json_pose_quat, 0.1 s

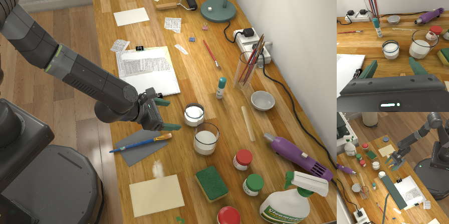R 383 -507 83, 64 -49 -60, -61 -79 -1, 90. Camera -77 -783 871, 48 30 -82, 53 -85 0
{"arm": {"position": [0.383, -0.507, 0.083], "rotation": [0.141, 0.844, -0.291, 0.427], "gripper": 0.090}}

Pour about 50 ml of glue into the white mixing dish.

{"arm": {"position": [0.408, -0.518, 0.085], "rotation": [0.151, 0.833, -0.283, 0.450], "gripper": 0.093}}
